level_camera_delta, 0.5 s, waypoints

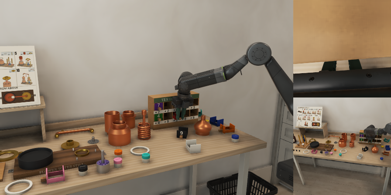R 186 438 1382, -9 97 21, 92 0 40, 21. Base. Camera 506, 0 23 97, 100 0 0

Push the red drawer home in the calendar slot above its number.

R499499501528500512500 B500500500
